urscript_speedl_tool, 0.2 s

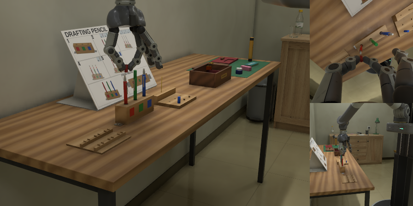R -84 228 1172, 1 100 1, 91 -1 41, 5, tips 0 -15 176, 30 95 175, 0 13 178, -30 96 176. Base. Camera 417, 0 29 96, 100 -1 0

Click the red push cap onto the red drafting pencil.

speedl(in_tool([0.019, -0.008, 0.017, -0.08, 0.11, 0.00]), a=5)
rq_move(255)
set_thumb([0.000, 0.010, -0.005])
set_index([0.000, -0.005, 0.003])
set_middle([0.000, -0.015, -0.008])
set_ring([0.000, 0.000, 0.000])
set_base([0.000, 0.000, 0.00])
